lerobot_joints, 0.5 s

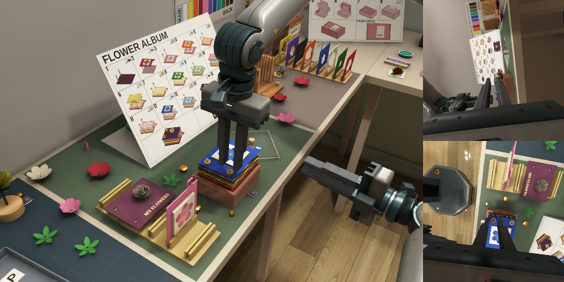R joints 104 16 -115 102 -81 67 -9, 565 -24 113, 0 0 -100, 100 1 0, 24. L joints 7 -1 -80 109 -79 -78 -22, 430 -147 79, 100 -9 0, 0 0 -100, 16. Torso joints 697. Base. Camera 258 531 631, 44 -68 -59, -83 -56 2
{"right_j1.pos": 104.0, "right_j2.pos": 15.8, "right_j3.pos": -115.0, "right_j4.pos": 102.0, "right_j5.pos": -80.5, "right_j6.pos": 66.8, "right_j7.pos": -9.3, "right_grip.pos": 19, "left_j1.pos": 6.8, "left_j2.pos": -1.1, "left_j3.pos": -80.3, "left_j4.pos": 109.3, "left_j5.pos": -78.5, "left_j6.pos": -78.4, "left_j7.pos": -21.6, "left_grip.pos": 12, "t1.pos": 696.5, "forward.pos": 0.0, "left.pos": 0.0, "turn_left.pos": 0.0}

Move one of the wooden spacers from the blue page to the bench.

{"right_j1.pos": 102.6, "right_j2.pos": 15.5, "right_j3.pos": -115.7, "right_j4.pos": 101.6, "right_j5.pos": -82.0, "right_j6.pos": 65.9, "right_j7.pos": -8.9, "right_grip.pos": 19, "left_j1.pos": 6.8, "left_j2.pos": -1.1, "left_j3.pos": -80.3, "left_j4.pos": 109.3, "left_j5.pos": -78.5, "left_j6.pos": -78.4, "left_j7.pos": -21.6, "left_grip.pos": 12, "t1.pos": 696.5, "forward.pos": -0.1, "left.pos": 0.1, "turn_left.pos": 0.0}
